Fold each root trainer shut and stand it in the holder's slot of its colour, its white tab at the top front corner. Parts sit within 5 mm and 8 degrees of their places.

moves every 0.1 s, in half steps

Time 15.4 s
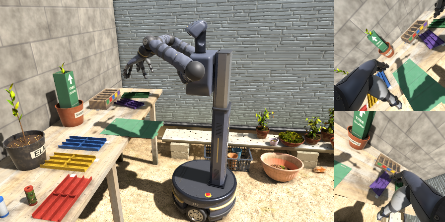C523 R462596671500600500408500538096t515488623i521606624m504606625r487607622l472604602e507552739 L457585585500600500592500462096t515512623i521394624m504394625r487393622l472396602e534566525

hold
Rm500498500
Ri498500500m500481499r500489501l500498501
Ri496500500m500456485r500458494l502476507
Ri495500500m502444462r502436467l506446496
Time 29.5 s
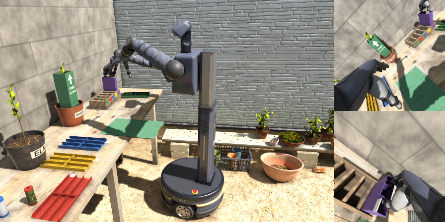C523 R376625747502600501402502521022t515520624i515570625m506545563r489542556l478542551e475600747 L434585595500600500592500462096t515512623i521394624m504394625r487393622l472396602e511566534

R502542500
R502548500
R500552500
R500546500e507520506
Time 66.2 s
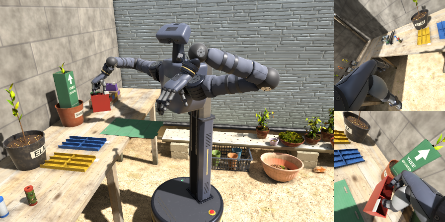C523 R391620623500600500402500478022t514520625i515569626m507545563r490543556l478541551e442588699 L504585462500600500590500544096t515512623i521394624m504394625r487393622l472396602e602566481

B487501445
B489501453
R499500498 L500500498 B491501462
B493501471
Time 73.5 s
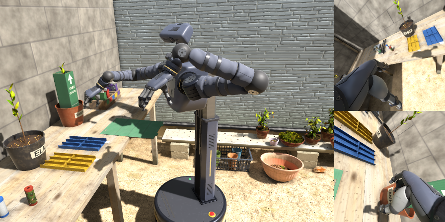C523 R376636606470594516429489430047t515504625i515589626m507543574r490540566l479539559e439608689 L490585470500600500596500530096t515512623i521394624m504394625r487393622l472396602e587566472

R469538380512466511500e450522408
R466538381512466511500
R461540384512464511500
R457544385512464509500
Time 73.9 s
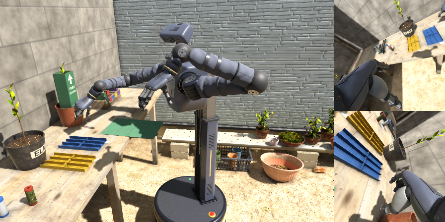C523 R367645578458590515453493412047t515504625i515589626m507543574r490540566l479539559e428613668 L490585470500600500596500530096t515512623i521394624m504394625r487393622l472396602e587566472

R454548389510466509500
R451552394510466509500
R446554405510468511500
R445554430506476508500
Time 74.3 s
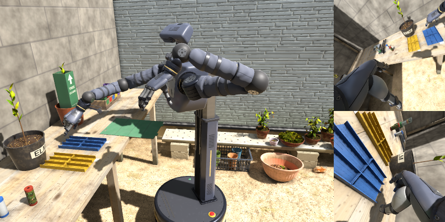C523 R357655558451586512473499404047t515504625i515589626m507543574r490540566l479539559e424614645 L490585470500600500596500530096t515512623i521394624m504394625r487393622l472396602e587566472

R447550455503486505500
R465532482501494502500
R486512499500498502500
R497500505
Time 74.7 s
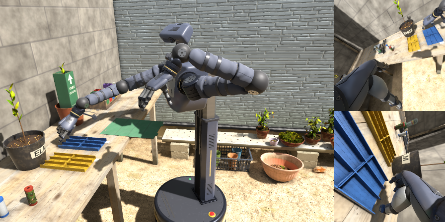C523 R350662551448585511480501402047t515504625i515589626m507543574r490540566l479539559e424615634 L490585470500600500596500530096t515512623i521394624m504394625r487393622l472396602e587566472

hold
hold
hold
R500516502t500507500i500494500
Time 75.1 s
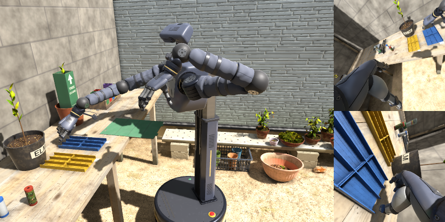C523 R350662551448585511480500402047t515504625i515589626m507543574r490540566l479539559e424615635 L490585470500600500596500530096t515512623i521394624m504394625r487393622l472396602e587566472

R500528502t500510500i500491500
R500530502t500510500i500491500
R500524502t500509500i500491500
R500514500t500509500i500488500
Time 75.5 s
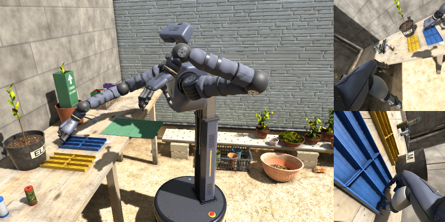C523 R350667552448585511480500402032t515514625i515579626m507543574r490540566l479539559e425617634 L490585470500600500596500530096t515512623i521394624m504394625r487393622l472396602e587566472

Rt500509500i500487500
Rt500509500i500492500
Rt500500499i500496499
Rt500500499i501495498m500500498r500501498l500500499
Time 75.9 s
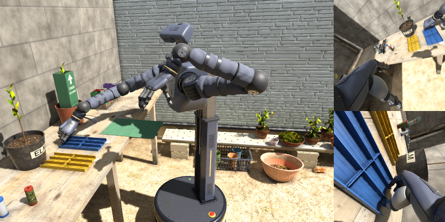C523 R350668552448585511480500402023t515519625i514571626m507543574r490540566l479539559e425618633 L490585470500600500596500530096t515512623i521394624m504394625r487393622l472396602e587566472

Rl500500498
Rt501502499i501497499m500500497r500500497
Rr500500498
R500498502
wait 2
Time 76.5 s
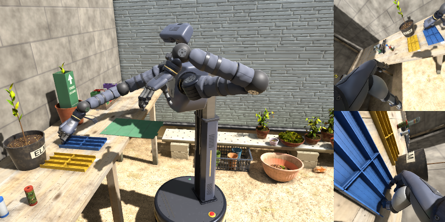C523 R350668552448585511480500402024t515518624i515570625m507543571r490540563l478539557e425618634 L490585470500600500596500530096t515512623i521394624m504394625r487393622l472396602e587566472

hold
R500478500499500494500
R500454500497500487500
R504434499496500481500e486458497
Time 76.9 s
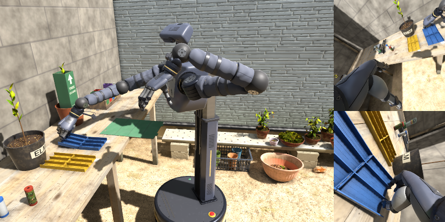C523 R350662552453588509480500402024t516518624i515570625m507543571r490540563l478539557e424615634 L490585470500600500596500530096t515512623i521394624m504394625r487393622l472396602e587566472

R511428498496500472500
R521422497495500470500
R534428494493500470500
R541438493495500470500
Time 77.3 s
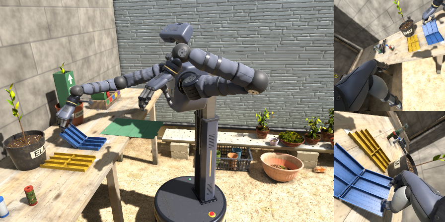C523 R355648551471595506480500402024t516518624i515570625m507543571r490540563l478539557e422607633 L490585470500600500596500529096t515512623i521394624m504394625r487393622l472396602e588566472

R545448492497500477500
R547462491503500507500
R547476492507500539500
R553486492510500556500
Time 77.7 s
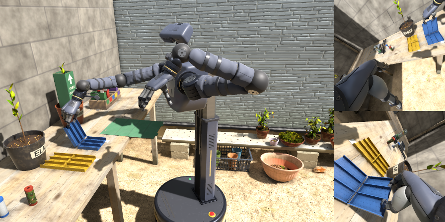C523 R366639549462592508480500402024t516518624i515570625m507543571r490540563l478539557e421605638 L490585470500600500596500530096t515512623i521394624m504394625r487393622l472396602e588566472

R556490490511500560500
R556494488513500560500
R557500487513500559500
R556506488511498558500
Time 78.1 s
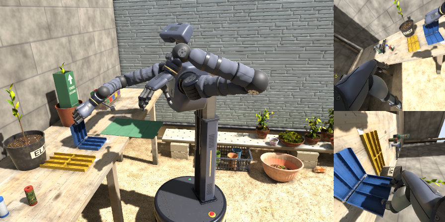C523 R376637547427566515480501402024t516518624i515570625m507543571r490541563l478539557e422607642 L490585470500600500596500530096t515512623i521394624m504394625r487393622l472396602e588566472

R556508488511498558500e507528487
R564514488505500538500e507524479
R573518486
R577534485
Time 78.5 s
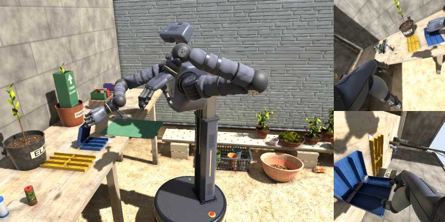C523 R390640544414548517480499402024t516518624i515570625m507543571r490541563l478539557e423613639 L490585470500600500596500530096t515512623i521394624m504394625r487393622l472396602e588566472

R574550484500500498500
R549562491501500496500
R523566497
R498568501e512526501
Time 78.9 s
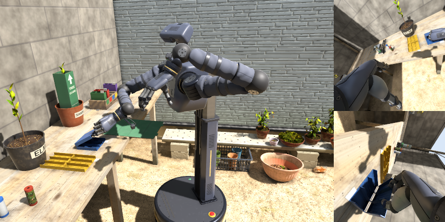C523 R399653542415549517480500402024t516518624i515570625m507543571r490541563l478539557e427622635 L490585470500600500596500529096t515512623i521394624m504394625r487393622l472396602e588566472

R481566504500500498500e509520506
R476562505e508520508
R485554505e509520504
R487512503
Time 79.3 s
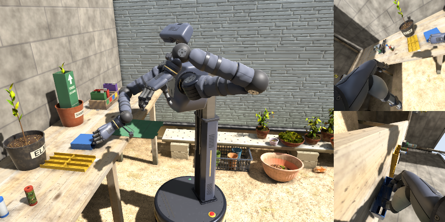C523 R396665543415550517480500402024t516518624i515570625m507543571r490541563l478539557e429626636 L490585470500600500596500530096t515512623i521394624m504394625r487393622l472396602e588566472

R483466502499500498500
R474440504498500491500
R468436507497500485500
R457442508497500479500
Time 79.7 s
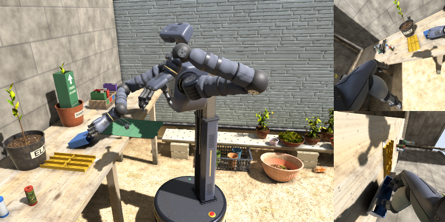C523 R390654544419556516480500402024t516518624i515570625m507543571r490541563l478539557e426621638 L490585470500600500596500530096t515512623i521394624m504394625r487393622l472396602e588566472

R455448510495500476500e481452518
R468466507496500483500
hold
hold
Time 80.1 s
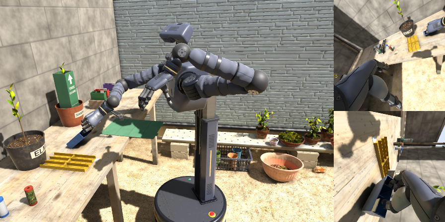C523 R385649545425564515480500402024t516518624i515570625m507543571r490541563l478539557e424614641 L490585470500600500596500529096t515512623i521394624m504394625r487393622l472396602e588566472

hold
hold
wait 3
R487492503497500487500t499505500i500496500m500500499r500500499l501500499
R474482506496500474500t499507499i500495499m500500497r499501498l501501498
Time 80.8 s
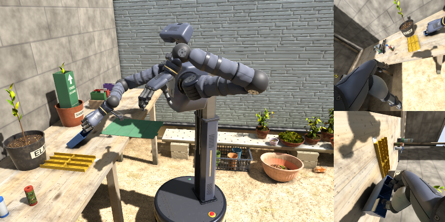C523 R385649545426565515480500402024t516518624i515570625m507543571r490541563l478539557e423613641 L490585470500600500596500530096t515512623i521394624m504394625r487393622l472396602e588566472

R465476508494500466500t500508499i501493499r500500497
R471474512492502465500m500500497l500500498
R500452535491510475500t501508499i501492498m500500497r500500497l500500498
R532428563491520488500m500500497l500500498
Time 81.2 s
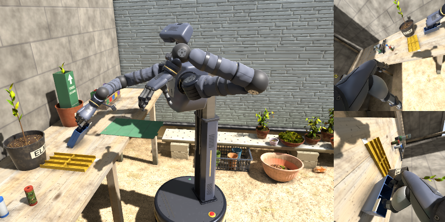C523 R380642549445582512477499403022t515519624i516569625m507543567r490541560l479540555e422608645 L490585470500600500596500530096t515512623i521394624m504394625r487393622l472396602e588566472

R542426592490526491500t500509499m500500497r500501498l500501498e503474577
R534434611489530493500t500509499m500501498r500501498l500501498e510476591
R524442618489532493500i501492499m500501498e517478594
R519448620490532491500r499501498l500501498e524480598
